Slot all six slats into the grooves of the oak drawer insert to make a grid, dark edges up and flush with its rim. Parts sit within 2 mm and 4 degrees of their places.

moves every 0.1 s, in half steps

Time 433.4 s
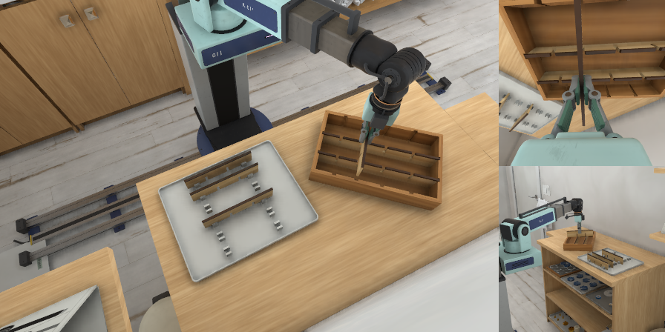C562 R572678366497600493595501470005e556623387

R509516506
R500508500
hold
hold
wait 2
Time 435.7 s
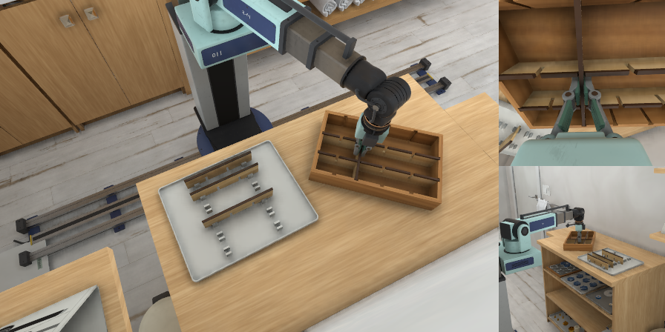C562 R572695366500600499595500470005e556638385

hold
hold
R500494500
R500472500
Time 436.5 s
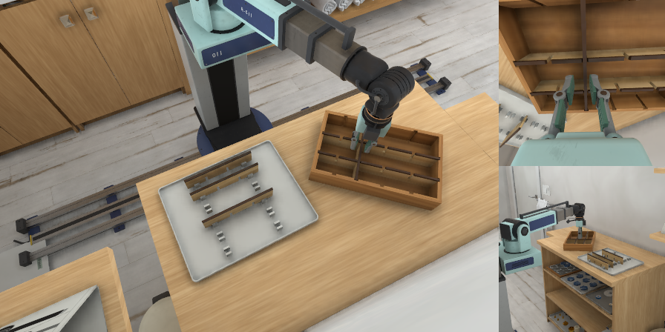C562 R569685364500600499595500469026e553629384

R394466453500526500500
R380488448501532502500
R378496445501534502500
R378498445500534500500
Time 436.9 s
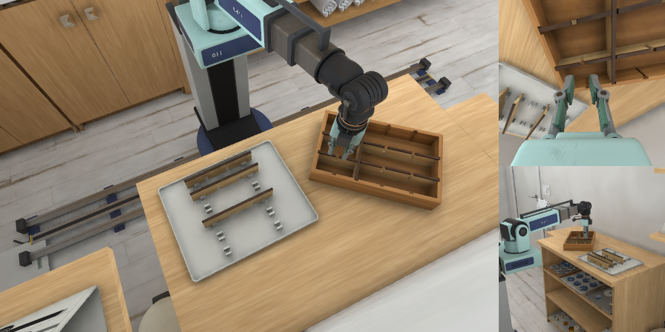C562 R550680355500600500589500453026e537625377

R378500445500534500500
R378500445498534501500
R378500445500534503500
R378500445500534503500
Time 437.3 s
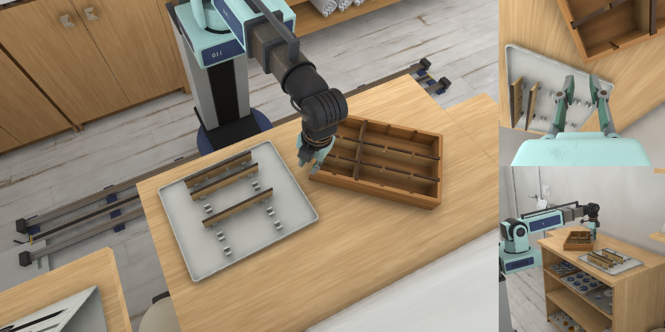C562 R529680346500600500577500437026e519625369

R376500443500536500500
R376500443500536500500
R376500443500536500500
R378500445498534501500
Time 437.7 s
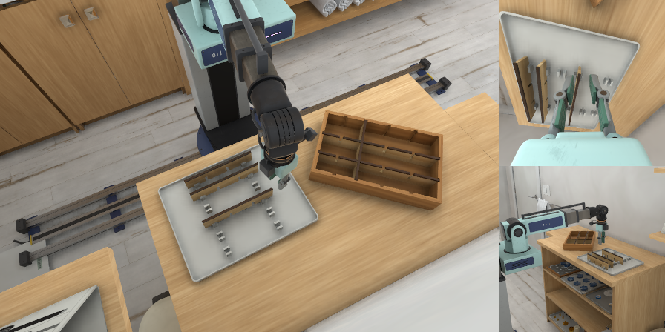C562 R508680336501600500562500422026e501625360

R379504446500534503500
R387514450500530503500
R402524457501524502500
R435528471500514500500
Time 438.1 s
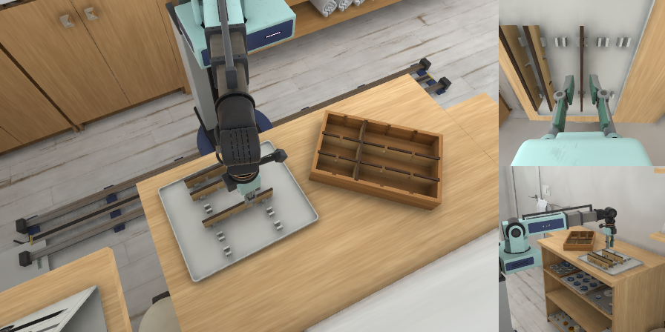C562 R488682327500600500547500412026e486627351

R468526484
R492516496498502501500
R500508500
hold
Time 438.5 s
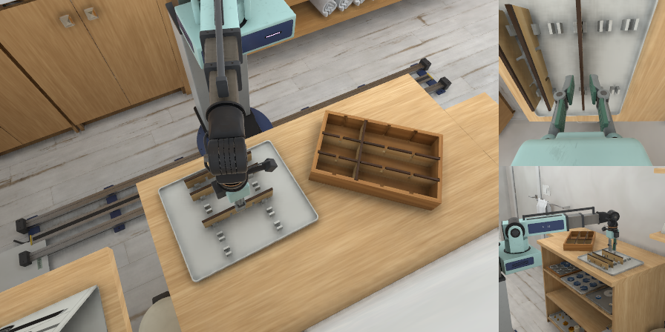C562 R484685325500600500544500410026e482630350

hold
R500500500
hold
R500514500
R500538500
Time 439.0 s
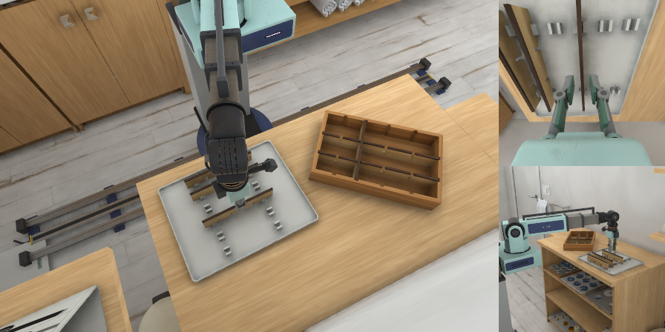C562 R484686325500600500544500410026e482630350

R500554500
R500556500
R499540498
R500524500
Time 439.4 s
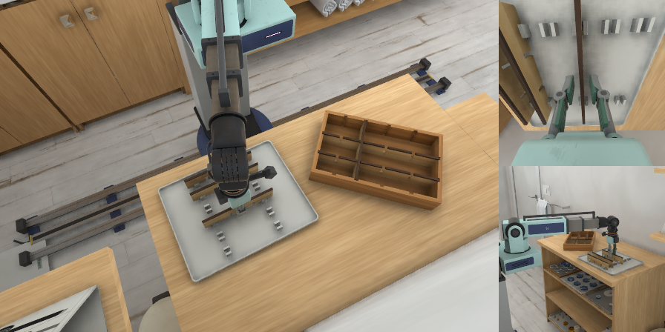C562 R484695325500600500544500410026e482637350

hold
R500502500
R500500500500500500474
hold
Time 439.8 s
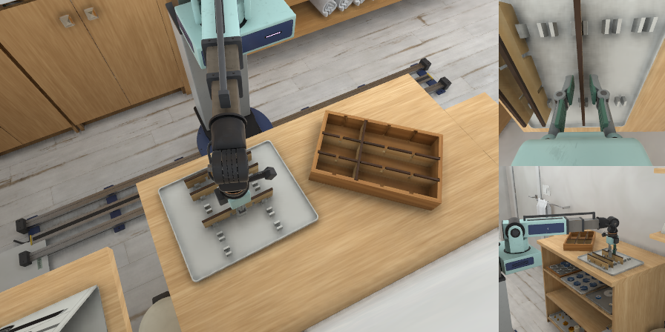C562 R484696325500600500544500410023e482638350

hold
hold
hold
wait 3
R500474500
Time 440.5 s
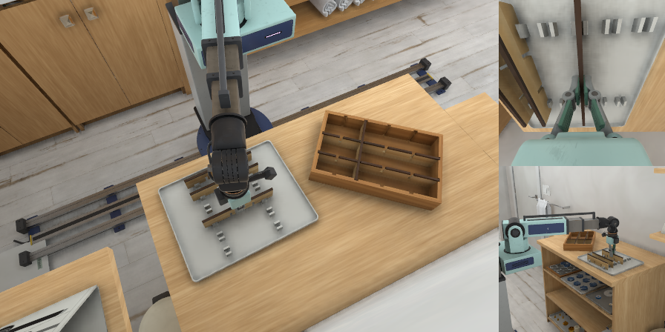C562 R484696325500600500544500410005e482638350

R500448500
R507412502
R518396507500504500500
R550404517500520500500
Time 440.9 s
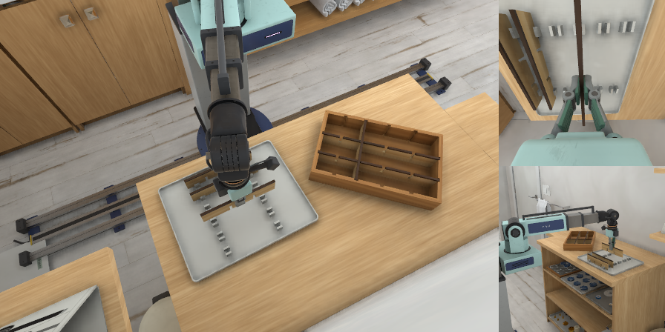C562 R485684325500600500544500410005e483628350

R581430527500538500500
R604462534501556502500
R611484537501568502500
R611494537500574503500
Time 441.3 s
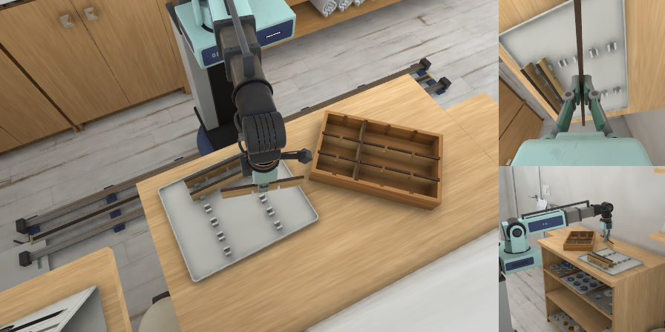C562 R503675331499600500511500401005e496620355

R608498536498576501500
R608500536500576500500
R608500536500576500500
R611500537501576502500
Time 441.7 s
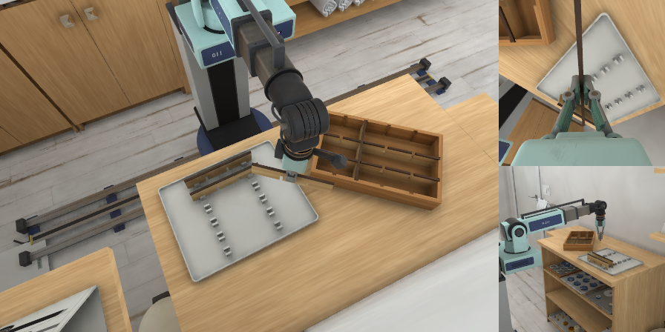C562 R521674338497600500467499406005e512620360

R611500537501576502500
R611500537501574502500
R609500535502574499500
R608500536502576499500
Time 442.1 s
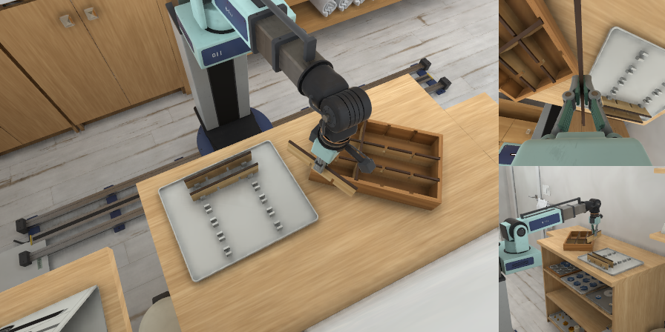C562 R540674344497600502430499429005e529620364

R608500536503576500500
R609500538503576500500
R611500537503576500500
R611500537502576499500
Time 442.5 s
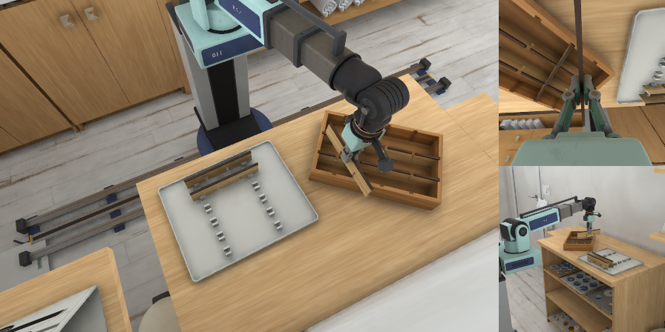C562 R557675350498600504408499461005e544620368

R609500535502576499500
R609502535502576499500
R608504536502574499500
R605510536502566499500
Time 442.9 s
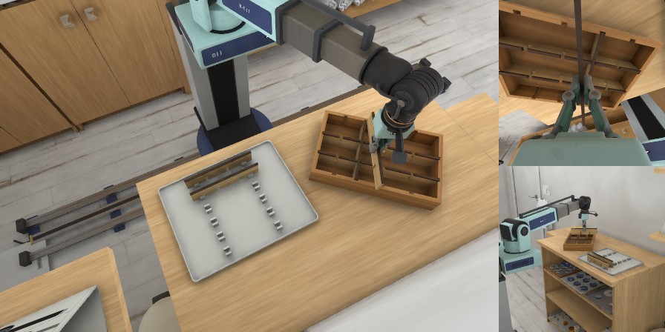C562 R578675357500600506401500510005e560620372

R595518533502552499500
R567522522502534499500
R533522510
R510514503
